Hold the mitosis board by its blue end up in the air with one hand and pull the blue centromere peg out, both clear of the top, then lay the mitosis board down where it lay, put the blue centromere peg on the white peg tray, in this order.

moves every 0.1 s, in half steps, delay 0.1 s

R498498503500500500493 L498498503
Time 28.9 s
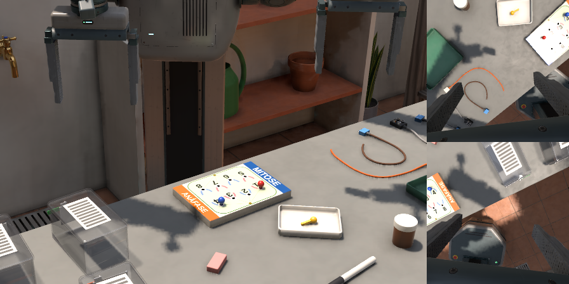C529 R447645545500600500400500502128e375590589 L569639567500600500400500502128e626584629

R498508503495502492500 L488506500500496500500
R499520506489504479492 L472518497500492500500
R499534509482506468500 L448536489500484500500
R498540511479506461493 L428550484500478500500
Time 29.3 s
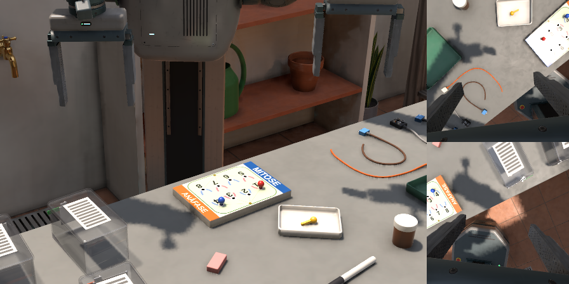C529 R447647545506600497400506504115e372592590 L567640567500600500400500500128e626584628

R498540511477506460500 L414562480500474500500e458492439
R500538512478506459494 L408568478498470499500e449488434
R502538513478508459500 L405572479498470499500e444488430
R502536513478508459493 L404574481500470500500e438494425
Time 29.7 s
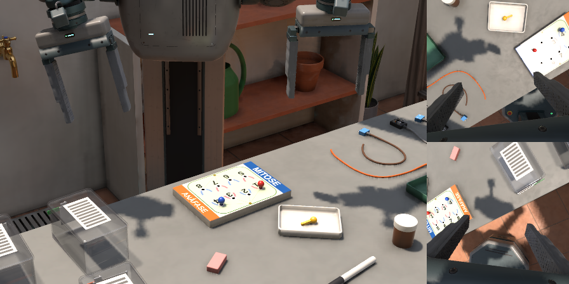C529 R447654546527595484404528505102e357601596 L554651563500600500401500485128e620583620

R500536512478508459500 L403572478499470502500e434498424
R500536512478506459494 L403572478499468502500
R500536512478506459500 L405574479499468502500
R499534513477506460493 L405574479499466502500
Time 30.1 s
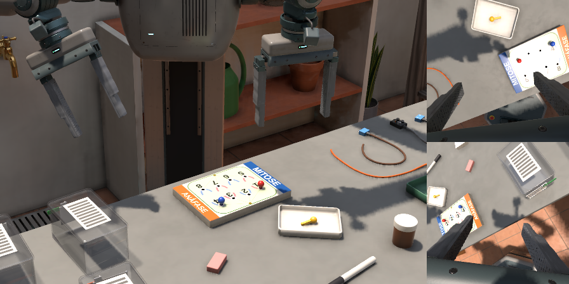C529 R447660548546584471413549504089e343613606 L538663560501600500405501468128e609582608

R499534513477508460500 L408576478499468502500
R499532513477508460494 L409578479499474502500e420522427
R499532513478508459500 L414580480499478502500e418524431
R499532513478506459494 L420578481499482502500
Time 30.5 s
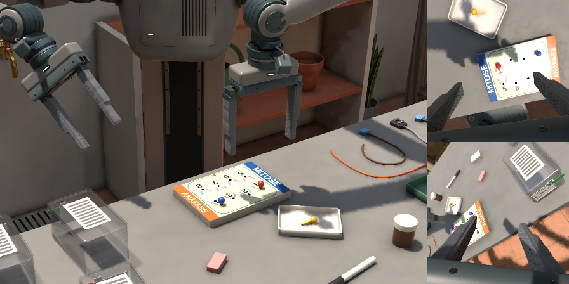C529 R447666549561567458426567500076e333625617 L523676556501600501412501452128e597584596

R498530515477506460500 L434570485499486502500
R498528515479506461500 L448556489497490501500
R499522513483504471500 L466536493
R501512510490502482500 L482518498499496502500
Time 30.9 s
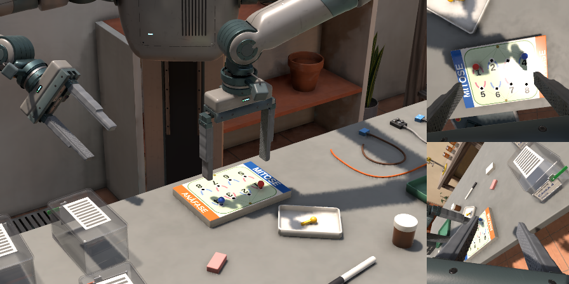C529 R446671551572547449443582494070e326636629 L512687554500600500416501445128e585588587

hold
L499502502
L502500501500500500500
hold
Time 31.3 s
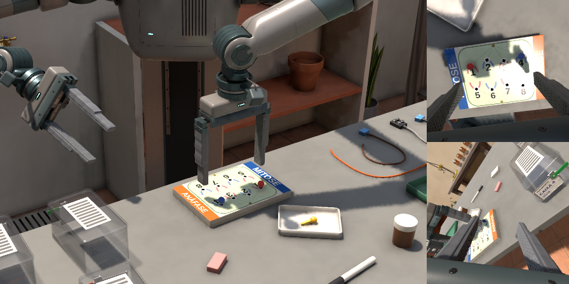C529 R446672552574541447447584491070e325641633 L511688554500600500417500444128e583590586

hold
R501498503
R502498504 L502496504
R502496504
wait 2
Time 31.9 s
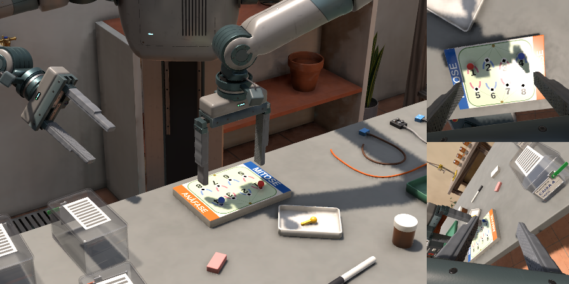C529 R446672552574541447447584491070e324641633 L511688554500600500417500444128e583590586

hold
R506502509499500497500 L502514501
R512508515501502494497 L503532499
R519514523501502491500 L503544499
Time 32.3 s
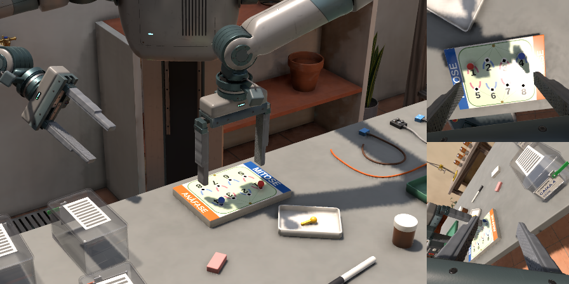C529 R447672552575541447448585491070e324641633 L511689554500600500417500444128e583590586

R523518528502502489500 L503546499
R526522535501502487500 L503544502e493524489
R530526539501502484500 L501540503500498500500e490520489
R532528543502502482500 L491526506500486500500
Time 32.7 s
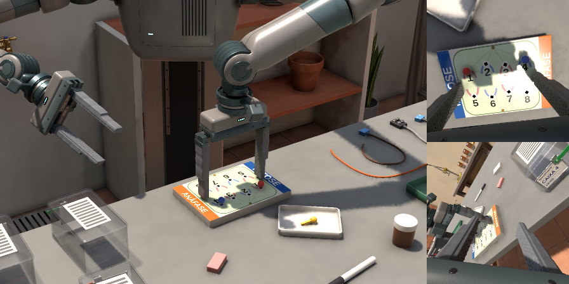C529 R450676556576537447453588493067e325647635 L511697553500600501417500444128e582594584

R534528544503502480493 L482514510500470500500
R534530544503504480500 L476514516500456500500
R534532544503504480500e521596539 L473514517500450500500
R534532544503504480500e526602546 L472514518500450500500
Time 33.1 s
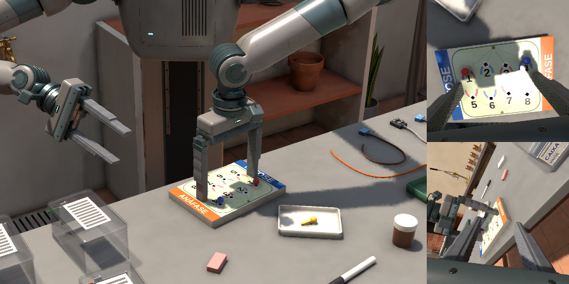C529 R455681564579529446462592495060e327659638 L508698554500600500427500431128e580594583

R532532543503504480495e530606554 L472514518500450500500
R534530544502502482500e534606559 L471514520500450500500
R534530544502502482500e538606564 L475514518500448500500
R534530544503502480500e544602569 L474514519500448500500
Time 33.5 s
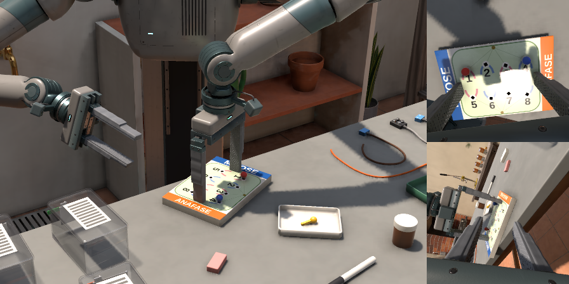C529 R461686571581521445472596496055e331675646 L503698557500600500449500414128e576592582

R533532542503504480495e547600573 L473514517500448500500
R533532542503504480500e551594578 L472514515500448500500
R532532543502504482500e554588580 L471514517500450500500
R532530543503504480500e556580581 L471514517500450500500
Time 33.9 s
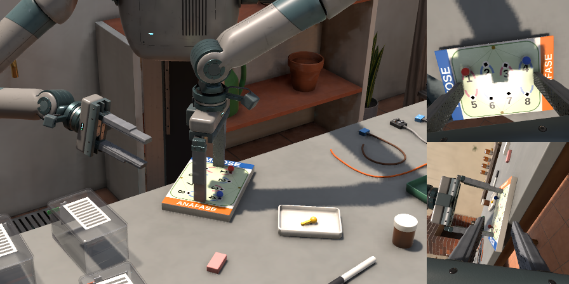C529 R466691577582513444483598498050e339691658 L499698559500600500476500403128e571590581

R530530542502504482496e554572580 L472508518500452500500
R528526538502504482500e553562575 L483484513500464500500
R527524536502502485500e548550567 L493454507500480500476
R523520531501502487500e541538556 L507416493500494500500
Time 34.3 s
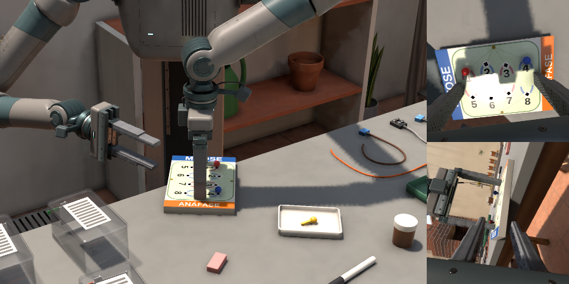C529 R471696584582505443493600499046e347704671 L495697561500600500500500400128e567589580

R520516529502502489500e533528546 L519390477500500500460
R515512521501502491500e524520534 L537390455500504500460
R511510516501502494497e519514523 L549404439500506500460
R508506510500500496497e512508512 L550424437500508500466
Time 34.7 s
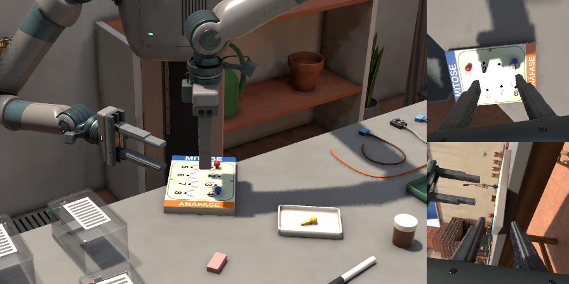C529 R474699588581501442499600500046e353709679 L498681557500600500501500400049e570581584

L541444448
R502500504500500500500 L526464469500504500500
hold
hold
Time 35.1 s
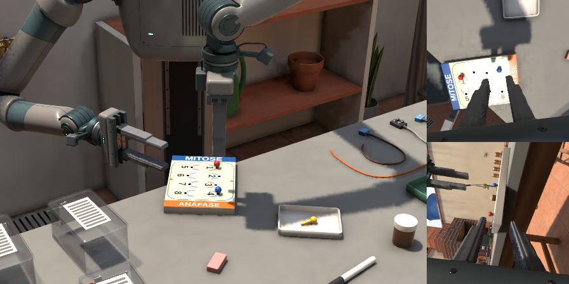C529 R475700588581500442500600500043e355710681 L504672548500600500497500400030e575579587

hold
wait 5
L499500502
hold
hold
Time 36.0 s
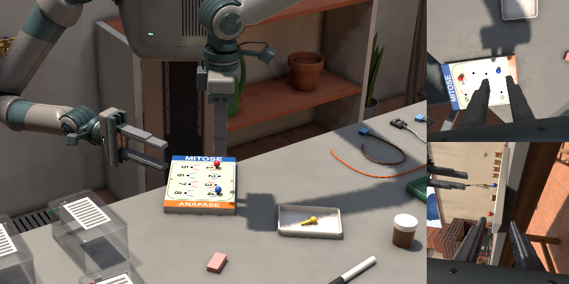C529 R475700589581500442500600500043e355710682 L504672548500600500497500400030e576579587

R523500486e529522487
R544500471500500500497e565544481
R567498456500502500500e599564476
R573498453e610564474
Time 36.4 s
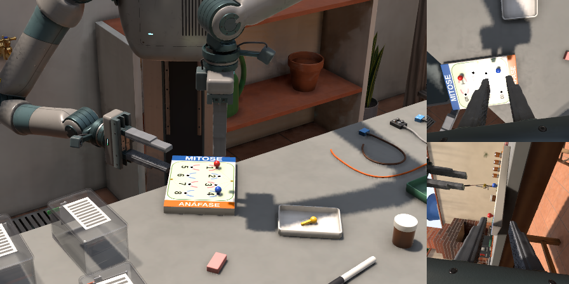C529 R478700586581500441500600500040e359713680 L504672548500600500497500400030e575579587

R569498456e602552471 L502498501
R558498463e583538471
R539498475e553522479
R521498489500500500497e527512486
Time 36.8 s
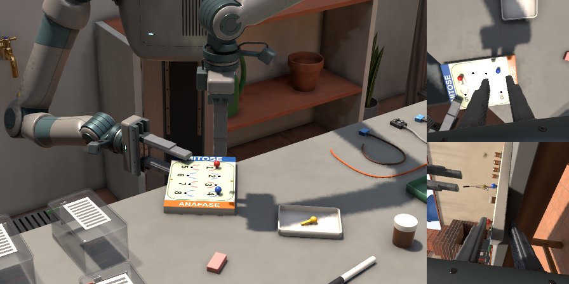C529 R489700578581500441500600500040e375722676 L504672548500600500497500400030e575579587

R508498498500500500497e510504495
R502498501500500500463e504502498
Re501500498
hold
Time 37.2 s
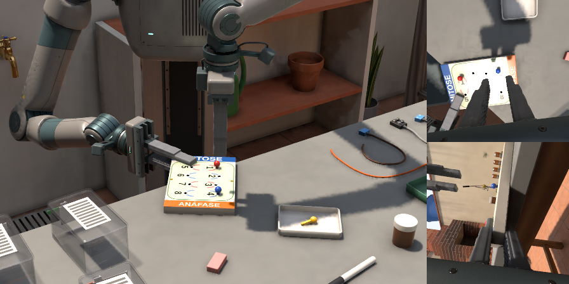C529 R491700577581500441500600500018e379724675 L504672548500600500497500400030e576579587

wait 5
R499500502
hold
hold
R497476501
R497452501
R499426502
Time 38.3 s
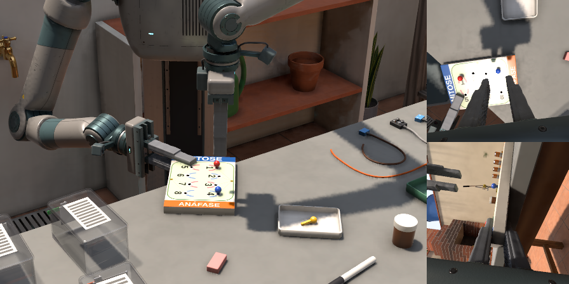C529 R491700577581500441500600500018e378723674 L504672548500600500497500400030e576579587

R501414503
R502418501
R502430501
R500454500
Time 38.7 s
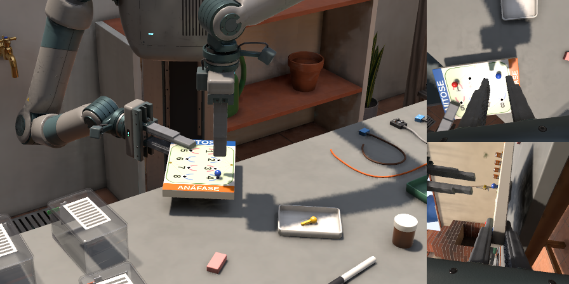C529 R490688577581501441499600502018e384725672 L504672548500600500497500400030e575579587

R499474502
hold
hold
hold
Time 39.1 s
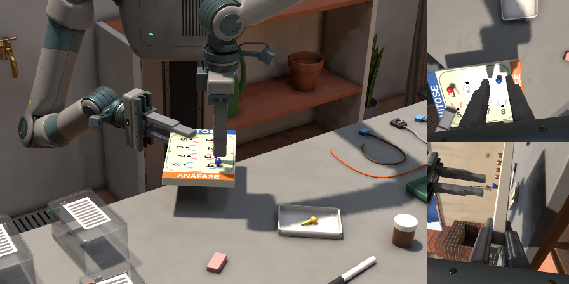C529 R490682577581501441500600501018e386726669 L504672548500600500497500400030e576579587

hold
L496514502500500500496
R501498503497500498500 L493530500
L493542500
L496540500
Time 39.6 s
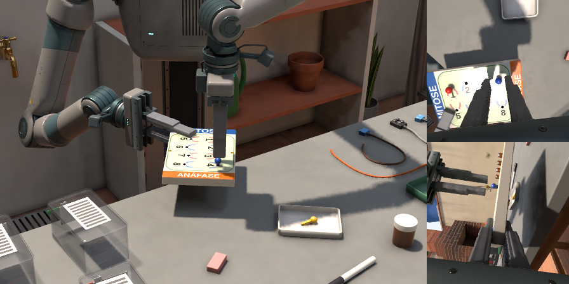C529 R490682577581500441500600501018e386726669 L504674548500600500497500400026e575580586

L499528502
hold
hold
L501498503500500500474
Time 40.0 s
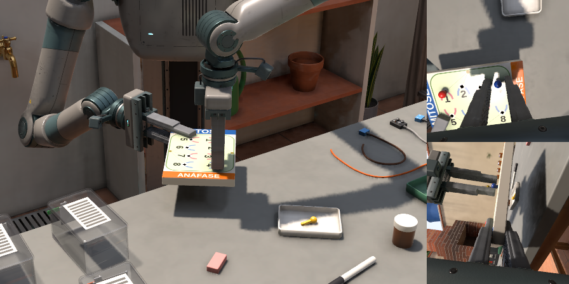C529 R490683577581500441500600500018e385726670 L503680548500600500497500400026e574583585

hold
hold
hold
hold
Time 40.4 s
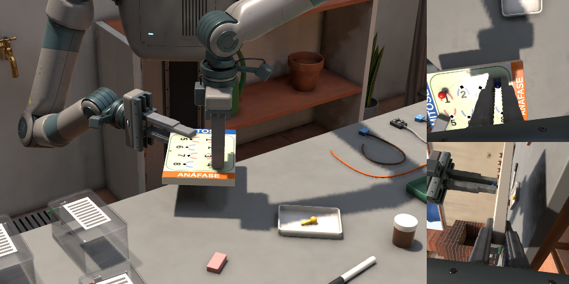C529 R490682577581500441500600500018e385726670 L503680548500600501497501400012e574583585

hold
L499490502498500499500
L499484502497500498500
L499476502e493480507
Re499500494 L499474502
L499468502
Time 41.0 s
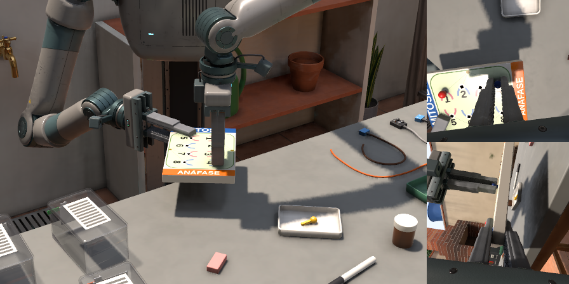C529 R490682577581498441502600498018e385726670 L503678548501600499497499400012e574582585

L501462503
L502454501502500501500
L501454503
L501464503
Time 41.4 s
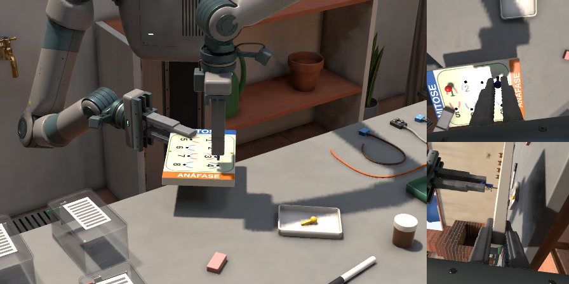C529 R490683577581500441500600501018e385726669 L503672548501600499497499400012e574579587

hold
hold
hold
hold
R501516503
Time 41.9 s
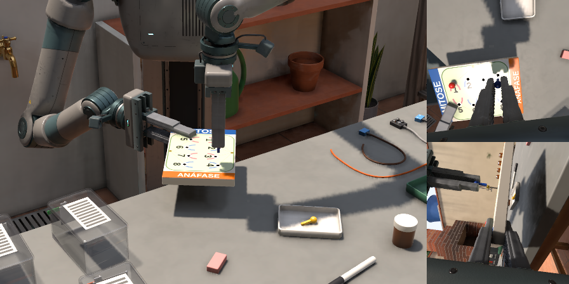C529 R490683577581500441500600500018e385726669 L503669548500600500497500400012e574577588

R501538503 L499498502
R501558503
R501566503
R501564503
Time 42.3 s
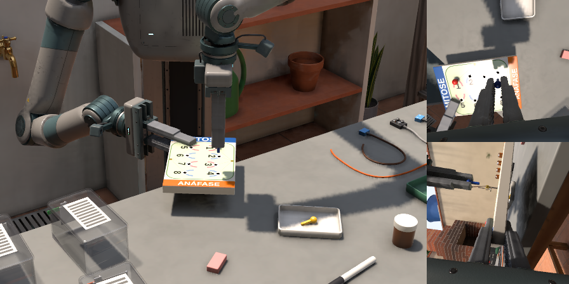C529 R491689577581499441501600500018e383725672 L503669548500600500497500400012e574577588

R501556503
R499542502
R499532502499500502526
R499518502 L501498503
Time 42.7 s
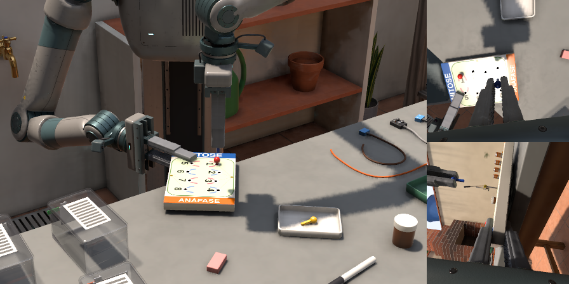C529 R491698577581500441500600500018e379724674 L503669548500600500497500400012e574577588

hold
hold
hold
hold
R475498503 L507500500
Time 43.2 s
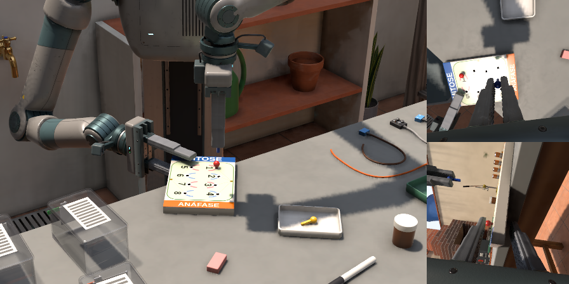C529 R491700577581500441500600500044e378724675 L503669548500600500497500400012e574577588

R445496506 L514500497
R416494507 L522502495
R405490510502500501500 L527502491
R428482510505490508500 L532504489
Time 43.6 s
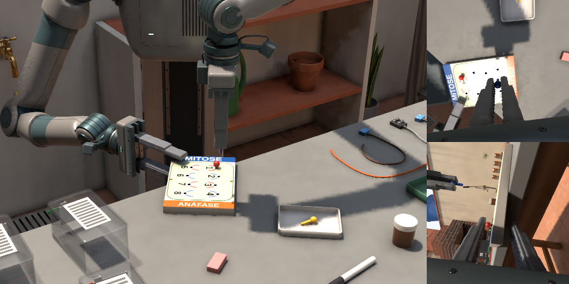C529 R484700578581500441500600500044e370720675 L505669547500600500497500400012e576578588

R459474513511480516500e402424430 L536506487
R490468513513472524500e419424394 L542506486
R508466514515470526500e442430384 L547508484
R529474513511476521500e483464402 L549508485
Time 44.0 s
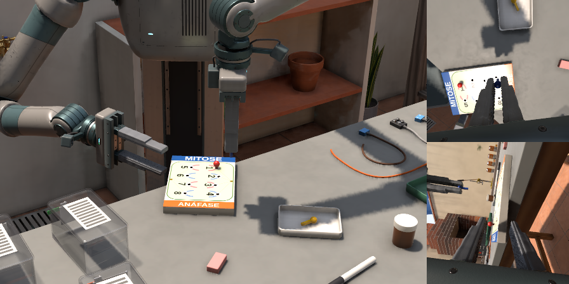C529 R475696579585508448493600504044e354709668 L511670545500600500497500400012e580579589

R551482513506484513500e527502430 L549508485
R567490513e559532454 L549508485
R577494512501494503500e575544466 L547508484
R580496511 L550508484
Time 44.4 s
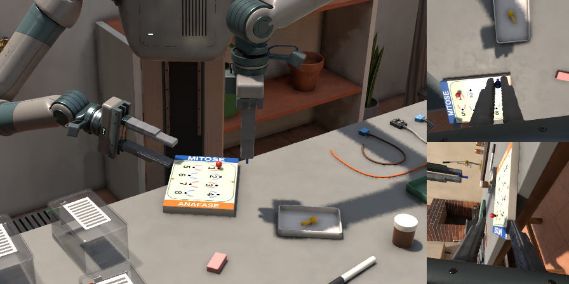C529 R481693581589519458483598508044e355707655 L518672542500600500497500400012e585582590

R579498509500496500500 L548508483
R578498506500496500500 L548510483
R581498503500496500500 L547512484
R581498498500496500500 L546514486
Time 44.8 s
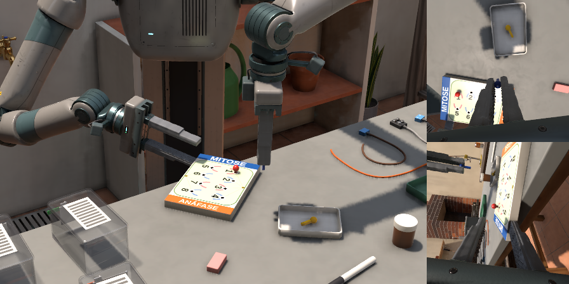C529 R494693582590519460483598508044e368714651 L526673539500600500497500400012e589584591

R581498494500496500500 L546518486e520516505
R579498490500496500500 L543522487e517516503
R576498488500496500500 L539526486e513520501
R569498486 L532532489e511524497
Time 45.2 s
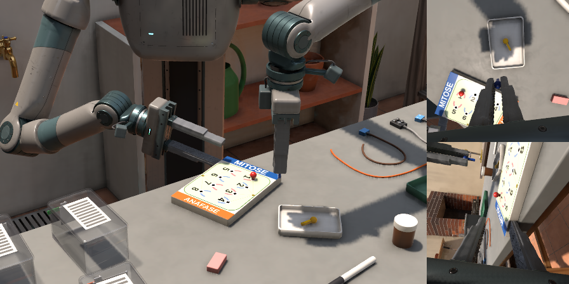C529 R507693581591519462482598508044e381719646 L533676536500600500497500400012e593586593

R558496489500498500500 L527534491e509524496
R524488507500498500500 L519534493e506522494
R483480527 L514532497e503518495
R448468550 L508530498
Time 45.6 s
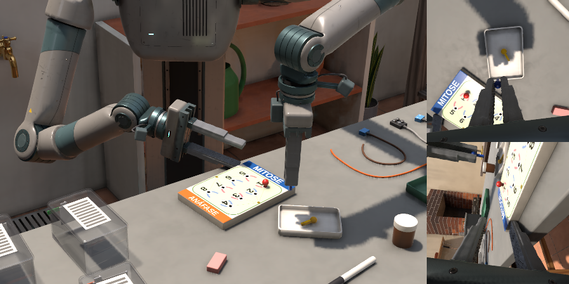C529 R517693579591519464482598507044e391720641 L538682534500600500497500400012e595590592

R429462562 L507524500
R431464559 L506518499
R445472548 L506514499
R465482530
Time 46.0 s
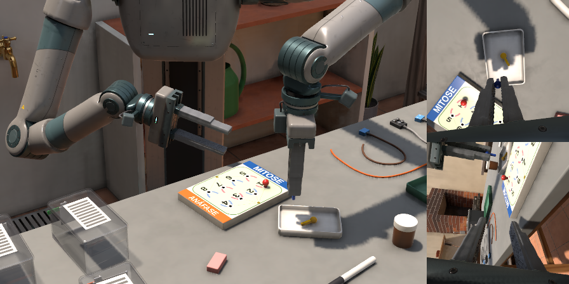C529 R508688588591519464482598507044e383720646 L540687533500600500497500400012e595592592

L502504501
hold
hold
hold
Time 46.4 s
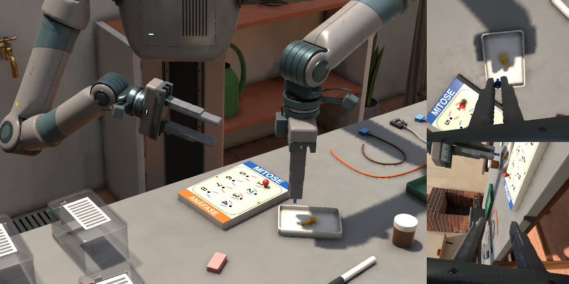C529 R504686591591519464482598507044e379719648 L541688533500600500497500400012e596593592

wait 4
L498496503
hold
hold
L499498502
hold
L496500502
L485502517
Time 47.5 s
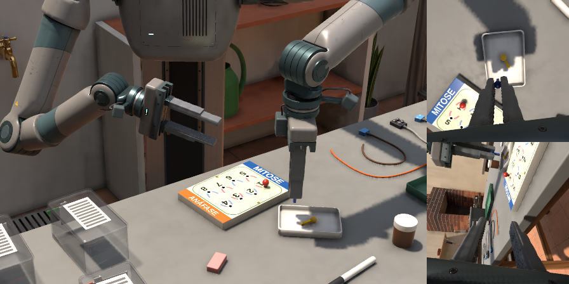C529 R504685591591519464482598507044e379719648 L540688533500600500497500400012e596593592

L471504532
L460506541
L455508547
L454510549
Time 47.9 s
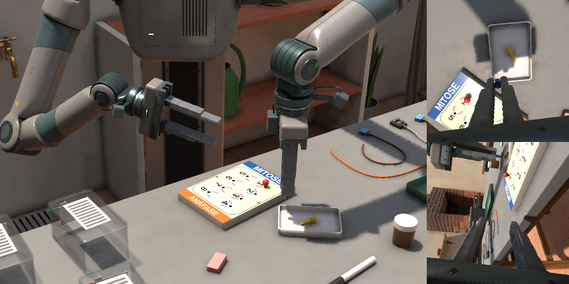C529 R504685591591519464482598507044e379719648 L536689538501600500497500400012e595592592

L454510549
L455510550
L454510549501500503500
L454510549e480492490
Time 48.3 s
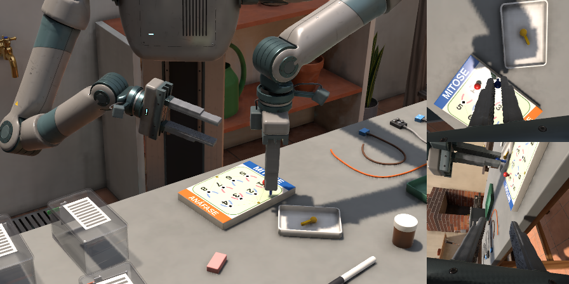C529 R504685591591519464482598507044e379719648 L529691546501600500497500400012e593591591

L454510552
L454508552
L454508549
L455508547
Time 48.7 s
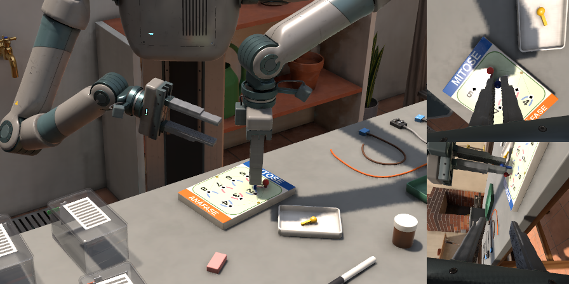C529 R504685591591519464482598507044e379719649 L522693554500600500497500400012e591590590

L458510545
L469516535
L481524523503500499516
hold
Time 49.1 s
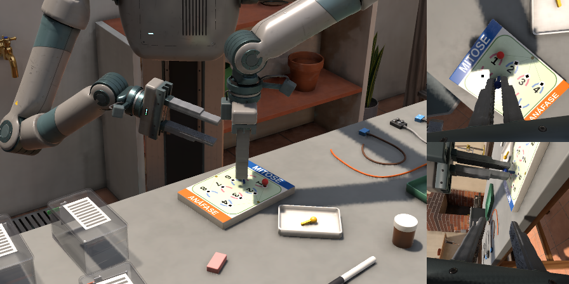C529 R503685591591519464482598507044e379719649 L515694559500600499497499400013e587588588

hold
hold
hold
hold
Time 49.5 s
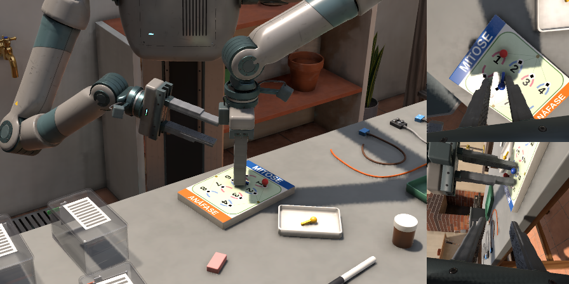C529 R504686591591519464482598507044e379719649 L515696561500600500497500400028e585590587

hold
R501498503
hold
hold
L501472503
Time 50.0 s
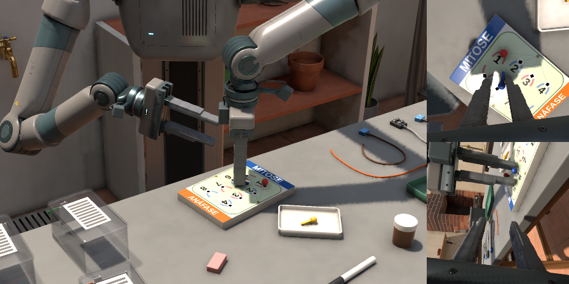C529 R504685591591519464482598507044e379719649 L515696561500600500497500400028e586590587

L501446503
L499414502e509454524
L501398503e506446529
L499402502
